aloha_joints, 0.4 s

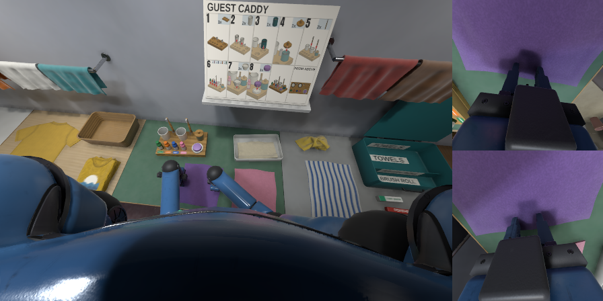R joints -50 4 82 0 -86 -35, 322 73 16, 0 0 -100, 100 -8 0, 36. L joints 14 -14 100 0 -86 -109, 337 282 16, 0 1 -100, -100 8 0, 35. Torso joints 794. Base. Camera 94 4 901, 47 3 -88, 7 -100 0
[0.250, -0.237, 1.744, -0.005, -1.507, -1.901, 0.37, -0.872, 0.068, 1.433, 0.001, -1.497, -0.617, 0.38, 0.794, 0.000, 0.000, 0.000]

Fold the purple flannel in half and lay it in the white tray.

[0.250, -0.236, 1.740, -0.005, -1.504, -1.902, 0.30, -0.868, 0.073, 1.424, 0.008, -1.499, -0.622, 0.31, 0.793, 0.000, 0.000, 0.000]
